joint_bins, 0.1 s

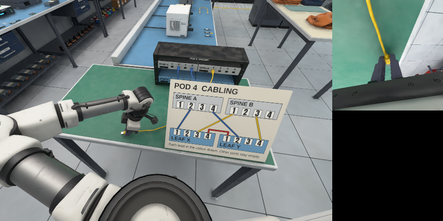R joints -62 100 104 127 -78 -95 -154, 620 100 28, 1 42 -91, -100 2 0, 13. Torso joints 686. Base. Head -10 50. Camera 246 -13 593, 63 -11 -77, -18 -98 0

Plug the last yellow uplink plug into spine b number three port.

130 133 121 122 124 130 146 0 129 128 128 128 128 128
